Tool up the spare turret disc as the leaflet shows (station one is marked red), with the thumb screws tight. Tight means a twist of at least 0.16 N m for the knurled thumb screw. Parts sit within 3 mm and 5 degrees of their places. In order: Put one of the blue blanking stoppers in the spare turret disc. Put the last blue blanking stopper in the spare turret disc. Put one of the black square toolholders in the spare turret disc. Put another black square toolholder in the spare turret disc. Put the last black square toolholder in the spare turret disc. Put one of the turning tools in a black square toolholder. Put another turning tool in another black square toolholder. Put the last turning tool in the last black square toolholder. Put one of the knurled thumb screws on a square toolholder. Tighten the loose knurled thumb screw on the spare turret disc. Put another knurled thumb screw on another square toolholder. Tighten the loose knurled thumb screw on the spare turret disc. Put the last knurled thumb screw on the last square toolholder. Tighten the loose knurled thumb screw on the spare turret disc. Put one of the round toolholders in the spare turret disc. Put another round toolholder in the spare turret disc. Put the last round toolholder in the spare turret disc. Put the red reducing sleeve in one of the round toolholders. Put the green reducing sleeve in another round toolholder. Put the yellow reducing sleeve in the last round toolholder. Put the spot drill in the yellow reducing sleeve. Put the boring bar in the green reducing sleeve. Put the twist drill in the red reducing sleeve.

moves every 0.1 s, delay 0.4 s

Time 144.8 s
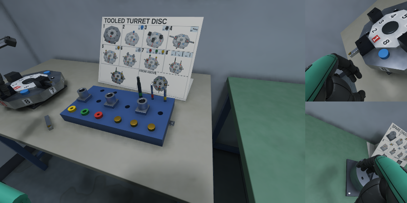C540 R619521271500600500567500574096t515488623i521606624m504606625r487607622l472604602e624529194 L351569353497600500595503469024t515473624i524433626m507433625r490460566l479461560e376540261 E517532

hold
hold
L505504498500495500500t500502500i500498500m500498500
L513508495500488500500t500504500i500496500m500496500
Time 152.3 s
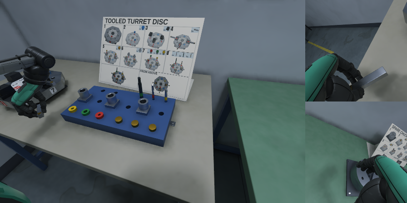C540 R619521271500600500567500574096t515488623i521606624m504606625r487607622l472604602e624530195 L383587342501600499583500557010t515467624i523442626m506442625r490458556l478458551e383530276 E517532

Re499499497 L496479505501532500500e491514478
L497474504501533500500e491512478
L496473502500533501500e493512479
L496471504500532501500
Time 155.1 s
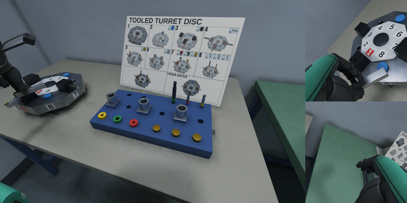C540 R619520272500600500567500574096t515488623i521606624m504606625r487607622l472604602e625530195 L378566348500600500583500444010t515467624i525443626m506441625r490457556l478458551e377545257 E517532

B516557500
B518562500
B518562500
B518560500
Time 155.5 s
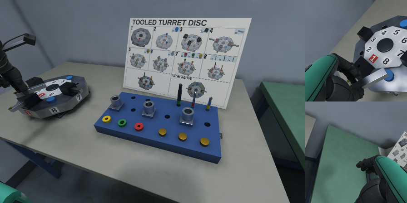C540 R619521271500600500567500574096t515488623i521606624m504606625r487607622l472604602e624530195 L377566349499600500583501444010t515467624i525443626m506441625r490457556l478458551e375545257 E517532

Lt504475491i496515494m500510496 B516554500
B514546500
B510534500
B506520500
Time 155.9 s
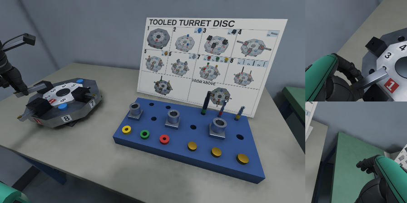C540 R619521271500600500567500574096t515488623i521606624m504606625r487607622l472604602e625530195 L377566348499600500583500444010t515467624i525443626m506441625r490457556l478458551e376545257 E517532

hold
hold
hold
hold
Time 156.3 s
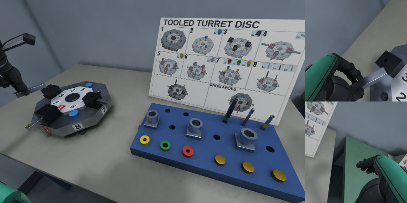C541 R619520271501600500567500574096t515488623i521606624m504606625r487607622l472604602e626530194 L378567348500600500583500444010t515467624i524442626m507441625r490457556l478458551e377545256 E517532

hold
hold
Lt505475490
hold
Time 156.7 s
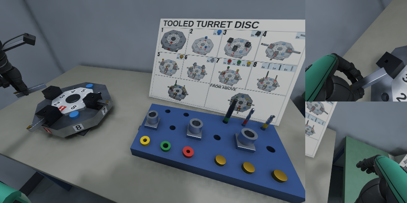C540 R619521271500600500567500574096t515488623i521606624m504606625r487607622l472604602e624530195 L377566349499600500583501444010t515467624i524442626m507441625r490457556l478458551e375545257 E517532

hold
hold
L496499504500505500500
L493498509501512499500
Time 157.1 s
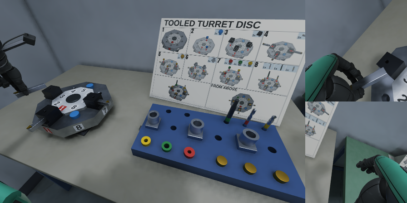C540 R619521271500600500567500574096t515488623i521606624m504606625r487607622l472604602e624530195 L377566348499600500583501444010t515467624i524442626m507441625r490457556l478458551e376545257 E517532

L489498515501520499500
L486499519501525499500
L484500522501529499500
L482500524502531499500
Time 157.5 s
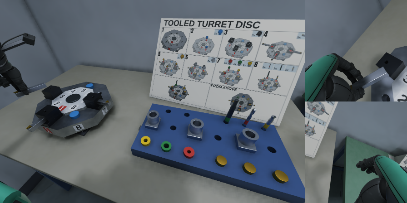C540 R619521271500600500567500574096t515488623i521606624m504606625r487607622l472604602e625530195 L376566350500600500579500438010t515467624i524442626m507441625r490457556l478458551e376545256 E517532

L482500524502532499500
L482500524502532499500
L483501524502533498500
L483502524502533498500
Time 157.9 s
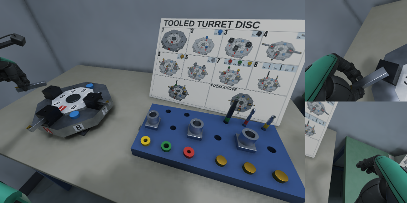C540 R619521271500600500567500574096t515488623i521606624m504606625r487607622l472604602e625530195 L370566359502600501550500413010t515467624i524442626m507441625r490457556l478458551e376544257 E517532

L485502521502532498500
L487505518502530499500
L488513517502524499500
L489522516502516499500
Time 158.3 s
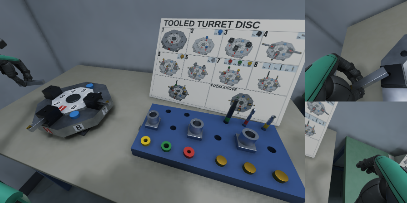C540 R619521271500600500567500574096t515488623i521606624m504606625r487607622l472604602e625530195 L363567368505600501507500400010t515467624i524442626m507441625r490457556l478458551e378539265 E517532

L492527512501508500500
L496526506
L498516501
L499505499501500500500
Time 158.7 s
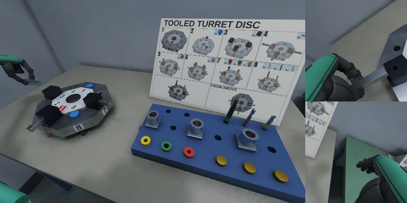C540 R619521271500600500567500574096t515488623i521606624m504606625r487607622l472604602e624530195 L358572376507600501473502404010t515467624i524442626m507441625r490457556l478458551e385531280 E517532

L500498499
hold
hold
hold
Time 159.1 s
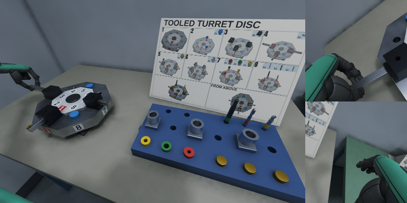C540 R619521271500600500567500574096t515488623i521606624m504606625r487607622l472604602e625530195 L357580377506600501471503404010t515467624i524442626m507441625r490457556l478458551e387533283 E517532

hold
L502498500500500501500
L505498500500500503500
L507497500501501504500
L506498500
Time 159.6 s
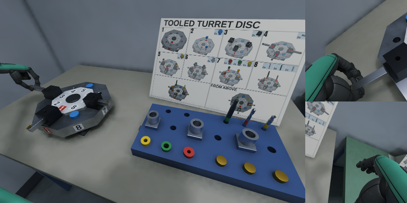C540 R619521271500600500567500574096t515488623i521606624m504606625r487607622l472604602e625530195 L357580377506600501470503405010t515467624i524442626m507441625r490457556l478458551e387533283 E517532

L505501500501500502500
L503504500
L501505500
L501504500
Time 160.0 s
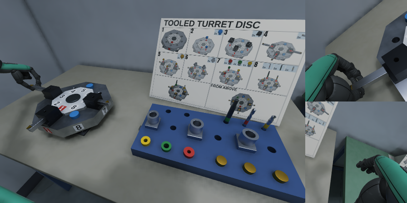C540 R619521271500600500567500574096t515488623i521606624m504606625r487607622l472604602e625530195 L359579377502600502470503405010t515467624i524442626m507441625r490457556l478458551e385533280 E517532

L500504500
L500504500
hold
hold
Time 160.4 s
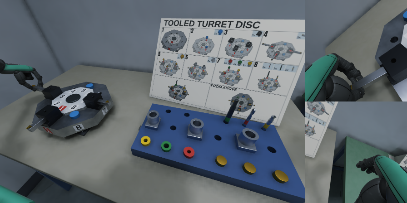C540 R619521271500600500567500574096t515488623i521606624m504606625r487607622l472604602e625530195 L360581377501600502470503405010t515467624i524442626m507441625r490457556l478458551e384534279 E517532

hold
L501498499500500501500
L501496499501499503500
L502496498501499504500
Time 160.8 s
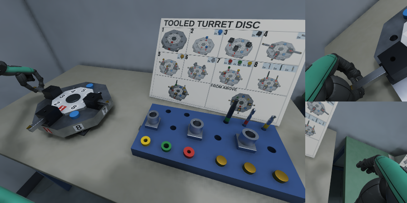C540 R619521271500600500567500574096t515488623i521606624m504606625r487607622l472604602e625530195 L360583378501600502470503405010t515467624i524442626m507441626r490457556l478458551e384534279 E517532

L503497498501499503500
L504498498
L505500498
L506500498
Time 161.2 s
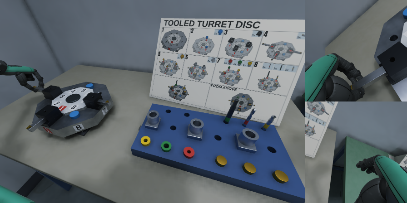C540 R619521271500600500567500574096t515488623i521606624m504606625r487607622l472604602e625530195 L360582377498600503471502404010t516467624i524442626m507441625r490457556l478458551e383534277 E517532

L506500498
L505499498
L506499498
L506499498
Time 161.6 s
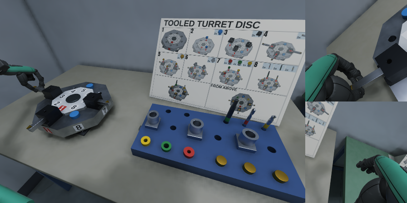C540 R619521271500600500567500574096t515488623i521606624m504606625r487607622l472604602e625530195 L362582377497600504471502404010t515467624i524442626m507441626r490457556l478458551e382535274 E517532

L506500498500500499500
L506500498
L506500498
L506499498500500499500
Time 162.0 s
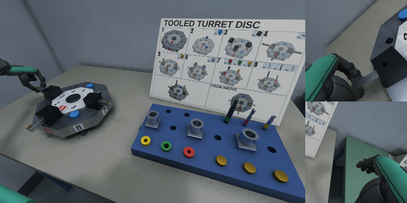C540 R619521271500600500567500574096t515488623i521606624m504606625r487607622l472604602e625530195 L364582376497600504471502404010t515467624i524442626m507441626r490457556l478458551e381536272 E517532

L506499498
L506499498
L506500498
L506500498
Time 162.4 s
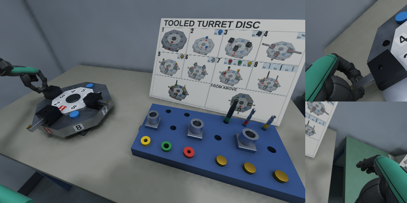C540 R619521271500600500567500574096t515488623i521606624m504606625r487607622l472604602e625530195 L367582375498600504471503404010t515467624i524442626m507441626r490457556l478458551e380536271 E517532

L506500498499500499500
L506499498
L506499498
L506499497
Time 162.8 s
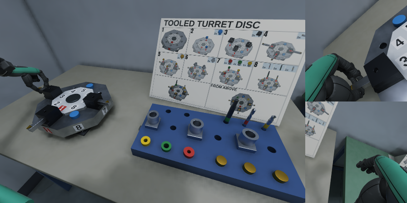C540 R619521271500600500567500574096t515488623i521606624m504606625r487607622l472604602e625530195 L369582374498600504471503404010t515467624i524442626m507441626r490457556l478458551e379537269 E517532

L506500497t505475490m498511494
L505499498
L500499500
hold
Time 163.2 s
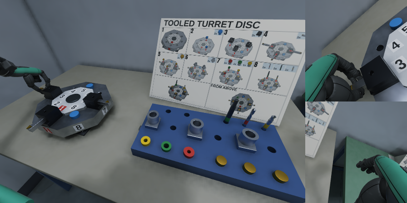C540 R619521271500600500567500574096t515488623i521606624m504606625r487607622l472604602e625530195 L371582374499600503471502404010t515467624i524442626m507441626r490457556l478458551e379537268 E517532

hold
hold
hold
hold
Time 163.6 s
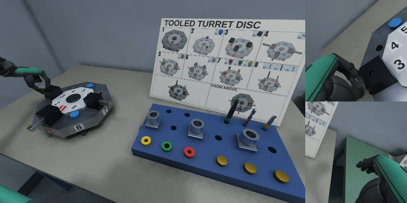C540 R619521271500600500567500574096t515488623i521606624m504606625r487607622l472604602e625530195 L371582373499600503471502404010t515467624i524442626m505441625r490457556l478458551e379537268 E517532

L501499500t503486496i498509497m500506498
Lt500499500i500501500m500501500
Lt500501500i500499500m500499500
Lt500501500i500498500m500498500
Lt501501499i500498499m500498499
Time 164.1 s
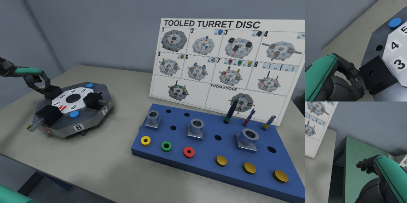C540 R619521271500600500567500574096t515488623i521606624m504606625r487607622l472604602e625530195 L371582373499600503471502404010t515467624i524442626m505441625r490457556l478458551e379537268 E517532

Lt501502500i500497500m500497500
Lt501504500i500494500m500496500r500501502l500501501
Lt500503500r500502506l501502505
Lt500501500r500501504l500501504
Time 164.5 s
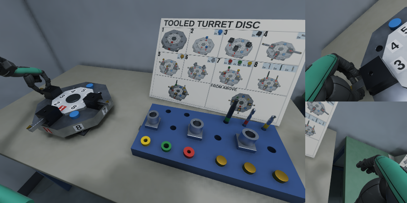C540 R619521271500600500567500574096t515488623i521606624m504606625r487607622l472604602e624530195 L371582374499600503471502404015t515470625i524440626m506439626r490457556l478458551e379537269 E517532

Lt500499500i500500499m501499500r500502504l501502504
L500495500r500501505l501502503
L500486500l501501503
L500482500r500499503
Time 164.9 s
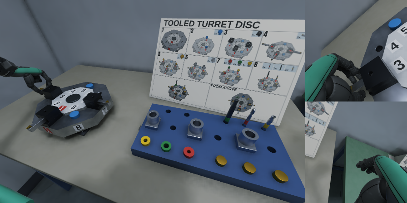C540 R619521271500600500567500574096t515488623i521606624m504606625r487607622l472604602e624530195 L371582374499600503471502404023t515473624i524434626m506435625r490459559l478460554e379537269 E517532

L500487500r500500502l500500501
Ll500500501
hold
Ll500499501
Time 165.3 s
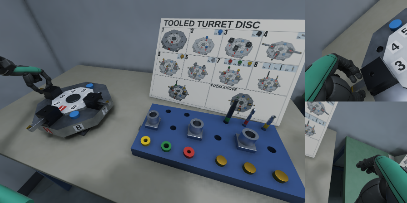C540 R619521271500600500567500574096t515488623i521606624m504606625r487607622l472604602e625530195 L371579374499600503471503404022t515472624i524435625m506435625r490460565l479462558e379537269 E517532

hold
Lt499503501i499495502m500503498
Lt499515502i498482503m499514487
Lt500529501i495470501m499519470
Lt501532499i496468498m499517459
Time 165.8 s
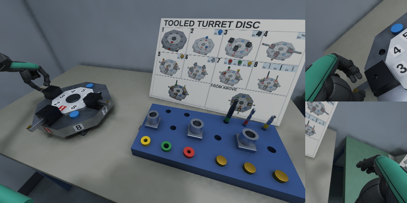C540 R619521271500600500567500574096t515488623i521606624m504606625r487607622l472604602e625530195 L371577374499600503471502404022t515472624i524435625m507435625r490460566l478461559e379537269 E517532

Lt500526497i494477496m501507465
Li495489497m501503483
Lt500507498m501501494
Lm500500496
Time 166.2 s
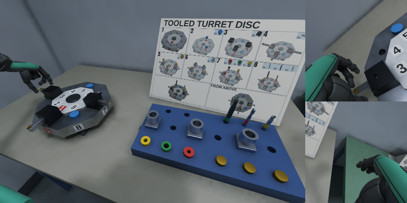C540 R619521271500600500567500574096t515488623i521606624m504606625r487607622l472604602e624530195 L371577374499600503471502404053t515498626i520406627m505455595r490460566l478461560e379537269 E517532

L500498499t500494501i499502501
L502487499t500488501i500507501m500499498
L506475498t500488501i500511501
L524471493500502500500t500488500i500513500
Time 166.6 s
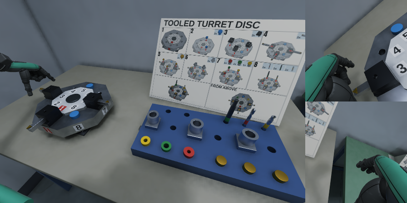C540 R619521271500600500567500574096t515488623i521606624m504606625r487607622l472604602e624530195 L371577374499600503471502404071t515512623i515395624m506457576r490460566l478461560e379537269 E517532

L544475487500504500500t500488500i500513500
L559486483500505500500t500487500i500513500
L566495481499505500500t500487500i500513500
L569502480499505500500t500496500i500504500
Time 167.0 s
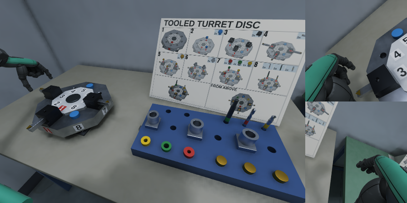C540 R619521271500600500567500574096t515488623i521606624m504606625r487607622l472604602e625530195 L375569373499600503471503404052t515499624i515407625m506456574r490460566l478461560e379536268 E517532

L570503480499505499500t501486499i501513499m500500498r500499498l501500498
L570504480499505499500t500499500i500503500m499500500r500499500l501500500
L570503480499505499500t500498500i500503500m500500501
L570503479499505499500m500500501r500500501l500500501
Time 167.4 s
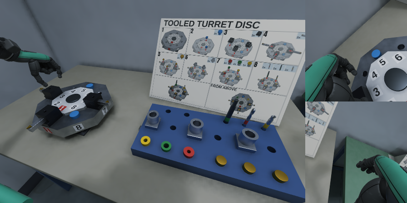C540 R619521271500600500567500574096t515488623i521606624m504606625r487607622l472604602e624530195 L400566365499600503464502407031t515485624i515422625m506456574r490460566l478461560e377538263 E517532

L569502479500505499500
L569502479500505500500
L569503478499505500500
L568503476499505500500
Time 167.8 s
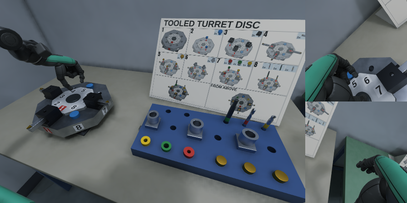C540 R619521271500600500567500574096t515488623i521606624m504606625r487607622l472604602e624530195 L428567357499600502458502409025t515481624i515426625m506456574r490459566l479461559e377538264 E517532

Re500501500 L567503475500505499500e515485529
L567503474500505499500e519481531
L566501473500505499500e524478534
L566503470499505500500
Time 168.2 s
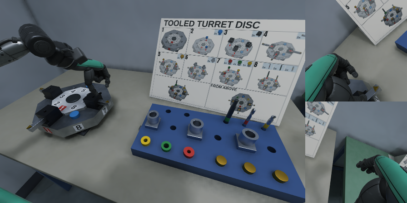C540 R619521271500600500567500574096t515488623i521606624m504606625r487607622l472604602e624530195 L456568348499600502452501412025t515481624i515426625m506456574r490459566l479461560e381535273 E517532

L565502470500505500500
L565503468500505500500
L564502467500505499500e546480535
L563502466499505499500e552477531
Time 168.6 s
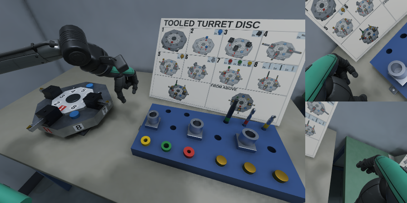C540 R619521271500600500567500574096t515488623i521606624m504606625r487607622l472604602e625530195 L483569337500600502446501416025t515481624i515426625m506456574r490459566l479461560e390526287 E517532

L562502466500505499500
L562503464500505500500
L562502463500505499500e564487519
L562502463500505499500e567489513
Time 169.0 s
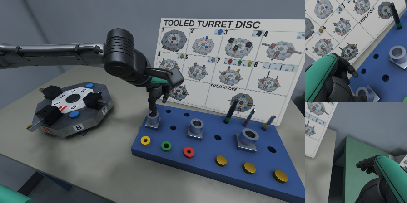C540 R619521271500600500567500574096t515488623i521606624m504606625r487607622l472604602e625530195 L510570324500600501440501420025t515481624i515426625m506456574r490459566l479461560e409518301 E517532

L562502463500505499500e568492507
L562503462500505500500e570495501
L562502463500505499500e567497495
L561502463500505499500e566501489
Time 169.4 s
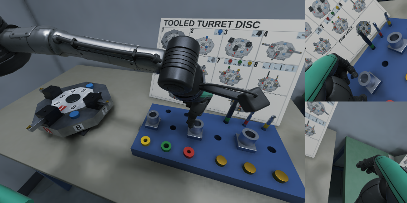C540 R619521271500600500567500574096t515488623i521606624m504606625r487607622l472604602e624530195 L535571310500600501435500424025t515481624i515426625m506456574r490459566l479461560e436512309 E517532

Re500500500 L560504463500505499500e563505484
Re500500499 L554513467500504499500e557522487
L545523474500504499500e545538492
L527533484e529551499
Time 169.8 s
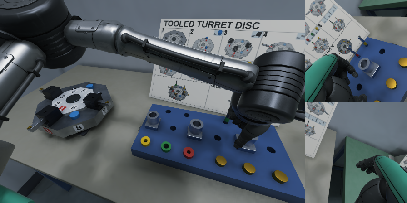C540 R619521272500600500567500574096t515488623i521606624m504606625r487607622l472604602e624530195 L560572295499600500430500429025t515481624i515426625m506456574r490459566l479461560e464511308 E517532

L512530494e513546502
L502520501e503530503
hold
hold
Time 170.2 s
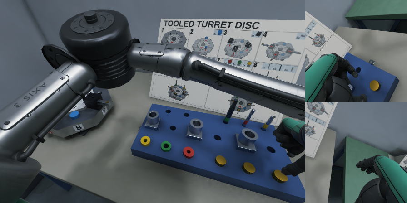C540 R619521271500600500567500574096t515488623i521606624m504606625r487607622l472604602e624530196 L578581283499600500426499432025t515481624i515426625m506456574r490459566l479461560e483524304 E517532

hold
L500500500
L500504500
L500511500e498516502
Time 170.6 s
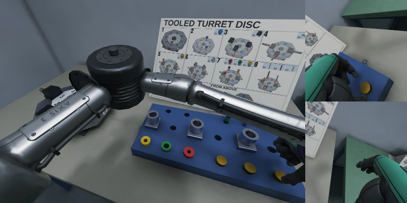C540 R619521271500600500567500574096t515488623i521606624m504606625r487607622l472604602e625530195 L579586283500600500427500432025t515481624i515426625m506456574r490459566l479461560e484531304 E517532

L500517500499500499500e499527502
L500519500e498530501
L499515500e499523500
Le500512499
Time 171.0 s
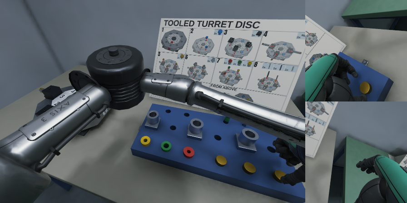C540 R619521271500600500567500574096t515488623i521606624m504606625r487607622l472604602e624530195 L579588283500600500426500432025t515481624i515426625m506456574r490459566l479461560e484533305 E517532

hold
hold
L500501500
Lt500498500i500501500
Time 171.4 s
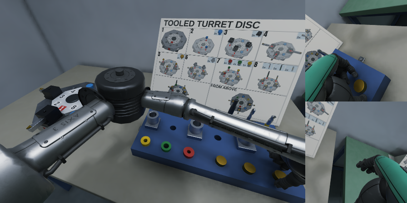C540 R619521271500600500567500574096t515488623i521606624m504606625r487607622l472604602e624530195 L579594283500600499427500432025t515481624i515426625m506456574r490459566l479461560e483542305 E517532

Lt500495500i500504500
hold
Lt500495500i500504500
Lt500495500i500504500
Li500504500
Lt500495500i500504500
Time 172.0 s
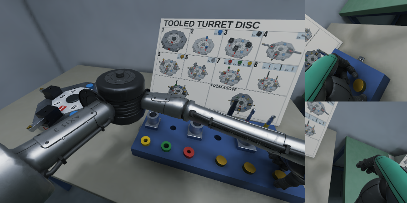C540 R619521272500600500567500574096t515488623i521606624m504606625r487607622l472604602e625530195 L579594283500600499426500432021t515479624i515428625m506456574r490459566l479461560e483543305 E517532

Lt500495500i500504500
Lt500494500i500504500
Lt500494500i500504500
Lt500498499i499500500
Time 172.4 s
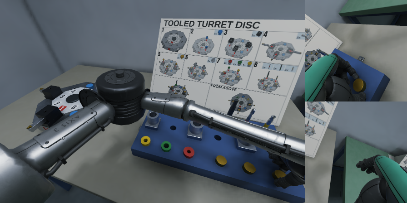C540 R619521272500600500567500574096t515488623i521606624m504606625r487607622l472604602e625530195 L579594283500600499426500432016t515476625i515433625m506456574r490459566l479461560e483543305 E517532

Lt501492498i501506498m500500499r500500499l500500499
Lt502485496i502513496m500500497r500500497l500500497
Lt502481495i503517495
L500500500m500500497r500500497
L500493500m500500497r500500497l501499498
L501484500m500500497l501499498
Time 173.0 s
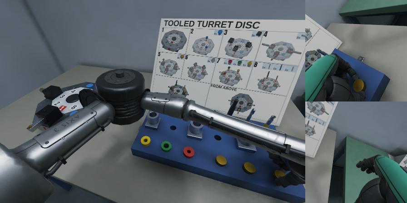C540 R619521272500600500567500574096t515488623i521606624m504606625r487607622l472604602e625530195 L579594283500600499426500432013t515473625i516435625m506456574r490459566l479461559e483543305 E517532

L500475500m500500497r500500497l501499498
L499470500m500500497r500500497l500500498
L492467504e494481504
L482467509500499501500m500500497r500499497l500500498e485477508
